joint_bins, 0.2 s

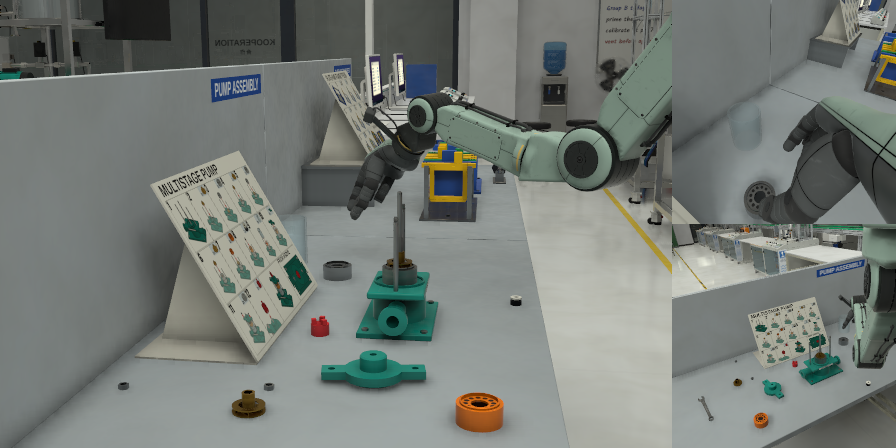R joints 36 31 74 -5 -60 51, 706 -432 144, 48 13 -87, 24 -97 -1, 45, tips 19 12 149, 20 100 150, 7 52 90, -13 48 79. Torso joints 746. Base. Camera 432 1219 448, 18 -96 -20, -98 -18 -1

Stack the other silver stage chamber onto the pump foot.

129 129 102 131 153 124 100 128 128 128 128 128 128 128 128 128 128 128 128 128 128 128 128
